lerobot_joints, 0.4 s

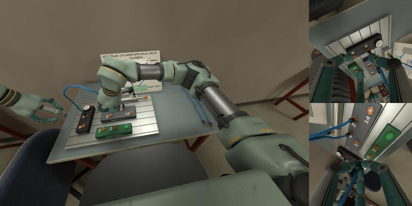R joints 87 5 -79 106 -136 97 74, 439 150 194, 21 39 -89, -98 8 -20, 8, tips 0 -14 146, 9 5 146, -10 6 146. L joints 104 76 -103 104 -100 84 9, 469 390 168, 20 -31 -93, 97 16 16, 43, tips 0 30 147, 25 -15 147, -26 -15 146. Torso joints 320. Base. Head -10 48. Camera 103 -11 573, 66 -12 -75, -17 -98 0
{"right_j1.pos": 86.9, "right_j2.pos": 4.8, "right_j3.pos": -78.6, "right_j4.pos": 106.3, "right_j5.pos": -136.4, "right_j6.pos": 96.9, "right_j7.pos": 73.6, "right_grip.pos": 6, "right_thumb_x.pos": 0.0, "right_thumb_y.pos": -13.6, "right_thumb_z.pos": 146.2, "right_index_x.pos": 9.3, "right_index_y.pos": 5.2, "right_index_z.pos": 145.9, "right_middle_x.pos": -10.4, "right_middle_y.pos": 5.9, "right_middle_z.pos": 146.3, "left_j1.pos": 104.2, "left_j2.pos": 75.7, "left_j3.pos": -102.8, "left_j4.pos": 103.9, "left_j5.pos": -100.2, "left_j6.pos": 84.3, "left_j7.pos": 9.5, "left_grip.pos": 30, "left_thumb_x.pos": 0.0, "left_thumb_y.pos": 29.6, "left_thumb_z.pos": 146.8, "left_index_x.pos": 25.0, "left_index_y.pos": -14.8, "left_index_z.pos": 146.8, "left_middle_x.pos": -25.7, "left_middle_y.pos": -15.1, "left_middle_z.pos": 146.2, "t1.pos": 320.4, "forward.pos": 0.0, "left.pos": 0.0, "turn_left.pos": 0.0, "pan.pos": -10.0, "tilt.pos": 48.0}

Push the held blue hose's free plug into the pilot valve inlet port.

{"right_j1.pos": 87.1, "right_j2.pos": -4.2, "right_j3.pos": -81.3, "right_j4.pos": 90.4, "right_j5.pos": -137.9, "right_j6.pos": 101.5, "right_j7.pos": 81.5, "right_grip.pos": 0, "right_thumb_x.pos": -1.0, "right_thumb_y.pos": -0.8, "right_thumb_z.pos": 139.3, "right_index_x.pos": 1.3, "right_index_y.pos": -1.8, "right_index_z.pos": 139.9, "right_middle_x.pos": 1.6, "right_middle_y.pos": -6.0, "right_middle_z.pos": 137.3, "left_j1.pos": 103.5, "left_j2.pos": 89.2, "left_j3.pos": -98.6, "left_j4.pos": 95.9, "left_j5.pos": -82.2, "left_j6.pos": 86.2, "left_j7.pos": -21.6, "left_grip.pos": 31, "left_thumb_x.pos": 0.0, "left_thumb_y.pos": 29.8, "left_thumb_z.pos": 146.8, "left_index_x.pos": 25.3, "left_index_y.pos": -14.7, "left_index_z.pos": 146.8, "left_middle_x.pos": -26.2, "left_middle_y.pos": -15.2, "left_middle_z.pos": 146.2, "t1.pos": 320.4, "forward.pos": 0.2, "left.pos": 0.0, "turn_left.pos": 0.0, "pan.pos": -10.0, "tilt.pos": 48.0}
